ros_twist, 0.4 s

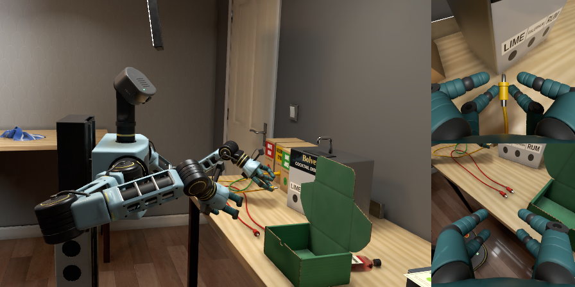R 353 -286 154, 51 64 -57, 79 -62 0, 44, tips 19 -30 131, 19 30 131, -19 30 131, -19 -30 131. L 608 170 90, 77 -35 -53, -42 -91 0, 33, tips 19 25 110, 19 -25 109, -19 -13 131, -19 15 133. Base. Camera 168 -1393 546, 13 97 -18, 99 -12 4

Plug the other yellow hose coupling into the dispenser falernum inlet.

right_twist: {linear: {x: 0.000, y: -0.002, z: -0.001}, angular: {x: 0.00, y: 0.00, z: 0.00}}
right_gripper: {position: 0.044}
right_thumb: {thumb_x: 0.000, thumb_y: 0.000, thumb_z: 0.000}
right_index: {index_x: 0.000, index_y: 0.000, index_z: 0.000}
right_middle: {middle_x: 0.000, middle_y: 0.000, middle_z: 0.000}
right_ring: {ring_x: 0.000, ring_y: 0.000, ring_z: 0.000}
left_twist: {linear: {x: 0.019, y: -0.173, z: 0.037}, angular: {x: 0.01, y: 0.01, z: 0.68}}
left_gripper: {position: 0.033}
left_thumb: {thumb_x: 0.000, thumb_y: 0.000, thumb_z: 0.000}
left_index: {index_x: 0.000, index_y: 0.000, index_z: 0.000}
left_middle: {middle_x: 0.000, middle_y: 0.000, middle_z: 0.000}
left_ring: {ring_x: 0.000, ring_y: 0.000, ring_z: 0.000}
cmd_vel: {linear: {x: 0.000, y: 0.000}, angular: {z: 0.000}}
